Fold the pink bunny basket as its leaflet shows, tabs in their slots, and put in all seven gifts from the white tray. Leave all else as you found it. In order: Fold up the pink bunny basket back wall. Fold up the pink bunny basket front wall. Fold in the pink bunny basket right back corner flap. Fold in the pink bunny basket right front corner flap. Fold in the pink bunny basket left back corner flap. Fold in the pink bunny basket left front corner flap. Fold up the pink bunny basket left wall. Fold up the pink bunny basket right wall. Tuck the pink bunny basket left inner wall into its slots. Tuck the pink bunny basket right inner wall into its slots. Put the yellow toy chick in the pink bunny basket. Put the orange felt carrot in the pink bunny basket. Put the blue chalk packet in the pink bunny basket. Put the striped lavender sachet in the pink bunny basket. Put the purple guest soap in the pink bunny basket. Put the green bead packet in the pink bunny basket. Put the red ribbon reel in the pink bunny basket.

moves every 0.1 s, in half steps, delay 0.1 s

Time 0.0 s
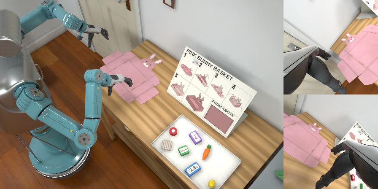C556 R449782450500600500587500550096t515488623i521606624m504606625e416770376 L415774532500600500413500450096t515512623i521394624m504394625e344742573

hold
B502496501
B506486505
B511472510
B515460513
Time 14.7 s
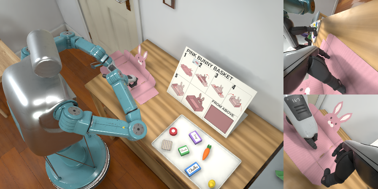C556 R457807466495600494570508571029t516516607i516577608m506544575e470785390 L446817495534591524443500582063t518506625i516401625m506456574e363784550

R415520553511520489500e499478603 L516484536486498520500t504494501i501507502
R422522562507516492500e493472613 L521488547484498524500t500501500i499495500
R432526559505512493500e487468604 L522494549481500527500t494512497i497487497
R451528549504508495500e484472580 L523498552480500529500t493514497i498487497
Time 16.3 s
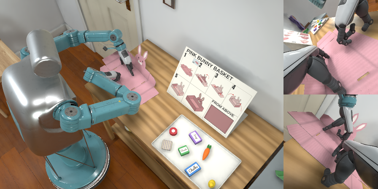C556 R432820488504600503581495559029t516516607i516577607m506544575e466777424 L453818513500600499442501581074t515515622i515395624m506456574e372777547

Lt501496502
R503502503 Lt501496502
R505502504 Lt501495502i501499499
hold
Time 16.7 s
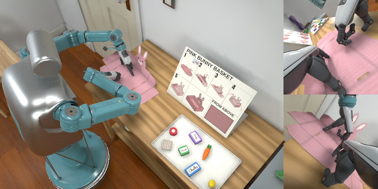C556 R432820488504600503581495559029t516516607i516577607m506544575e466777424 L453818513500600499442501581074t515514622i515395624m506456574e372777547

Li501499499
Lt501494502
hold
Li500503501
Lt500493502i500505502
Li500508503
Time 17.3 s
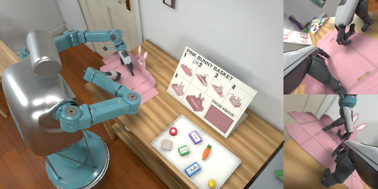C556 R432820488504600503581495559029t516516607i516577607m506544575e466777424 L453818513500600499442501581074t515514623i516394623m506456574e373777547

Li500509503
L497532501t501492502i501510503
Li501511503
Lt501491503i501512503
Li501513503
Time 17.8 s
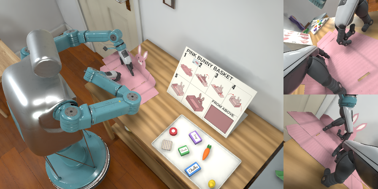C556 R432820488504600503581495559029t516516607i516577607m506544575e466777424 L453818513500600499442501581074t515514622i516395624m506456574e373777547

Li500514503
R501502503 Lt500490503i500514503
Lt500489503
hold
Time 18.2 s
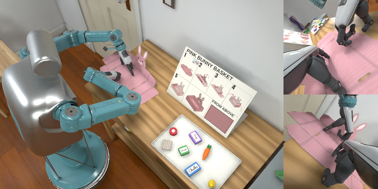C556 R432820488504600503581495559029t516516607i516577607m506544575e466777424 L453817513501600498442502581073t515514622i515396624m506456574e373778547

Lt501488503i501514503
hold
hold
Lt501487504
hold
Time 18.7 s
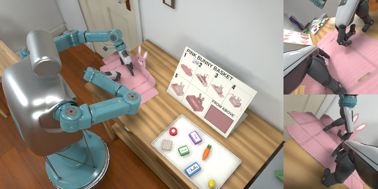C556 R432820488504600503581495559029t516516607i516577607m506544575e465777424 L453817513500600499442501581073t515514622i515396624m506456574e373778547

hold
Lt501486504
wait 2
R502506501500502500500
R503512503500504500500 Lt501486504
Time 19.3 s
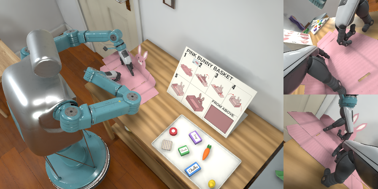C556 R432820488504600503581495559029t516516607i516577607m506544575e465777424 L453817513500600499442501581072t515513623i515396624m506456574e373777547

R505512504500504500500
R507506505
R510502508 Lt501485504
R513502510
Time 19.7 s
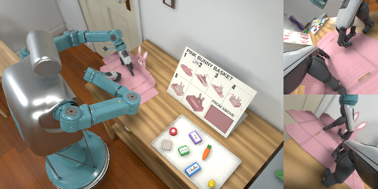C556 R432821489504600503582495557029t516516607i516577607m506544575e465778425 L453817513500600499442501581072t515513623i515396624m506456574e373777547

R510500506
R507498505503500499500 L497534503502500505500
R505492504505500493500t500502499
R505486504509500488500
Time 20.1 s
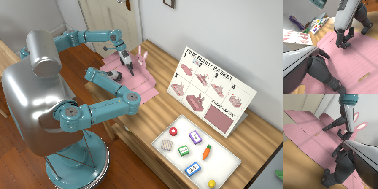C556 R434821489504600503582495557031t516515608i516577607m506544575e465778424 L453817513500600499442501581071t515512623i515396624m506456574e373777547

R505480504513500484500
R507476505517500479500t500503498
R510472506518500475500t500504498e497480518
R512470509519502473500e496476520 Lt501486503
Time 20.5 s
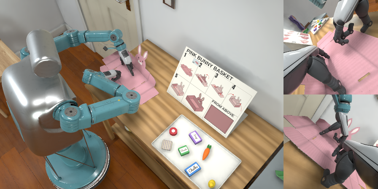C556 R434817490516598511580481556031t516515608i516577607m506544575e465776426 L453817513500600499442501581071t515512623i515396624m506456574e373777547

R516472513519502473500e498456527
R519476516519500473500t500504498e497428535
R524480516514500482500e501432524
R530484518e502458505
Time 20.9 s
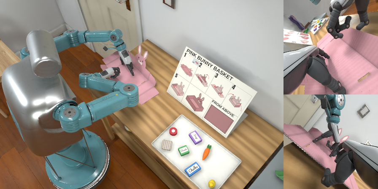C556 R436810491534591524574458553028t516517606i516577607m506544575e464767432 L453817513500600499442501581071t515512623i515396624m506456574e373777547

R531492521
R531494521
R533496515t500499500
R536496507 Li502514503
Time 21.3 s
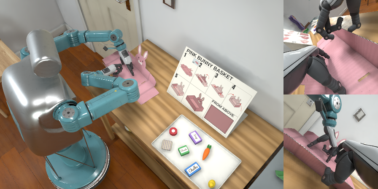C556 R441807495537589526573455551026t516519606i516577607m506544575e466761431 L454817513500600499442501581071t515512623i515396624m506456574e373777547

R547502495497500503500t500499500
R560510483493500508500t500499500 Lt501486504
R567514472493500512500e533484431
R566516468493500512500t499499500e531484426
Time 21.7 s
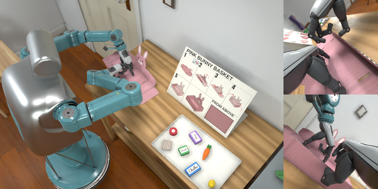C556 R450807494535591524574458552028t517518606i516577607m506544575e470759424 L454817513500600499442501581071t515512623i515396624m506456574e373777547

R558516471494500510500t499499500e524490434
R550514476495500509500e515494446
R534512485496500505500t499499500
R522510493497500503500
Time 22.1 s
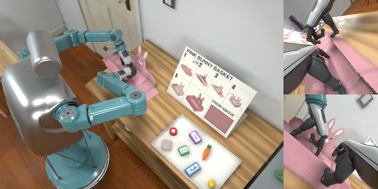C556 R461810487528594520577466554029t517517607i516577607m506544575e475757410 L454817513500600499441501581071t515512623i515396624m506456574e373777547

R511508498
Rt499500500
R504504501
Lt501487503
